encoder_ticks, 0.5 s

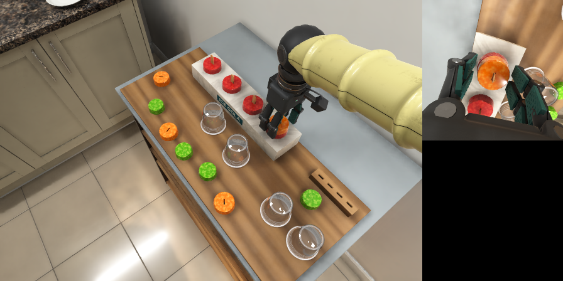R joints 135 28 37 97 -50 -64 -21, 773 -186 984, -1 0 -100, -88 48 0, 61. Torso joints 551. Camera 360 -203 1566, 44 23 -87, 41 -91 -3
3585,2371,2464,3157,1473,1321,1814,61,551

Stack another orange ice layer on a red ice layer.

3601,2376,2476,3152,1482,1294,1811,61,551
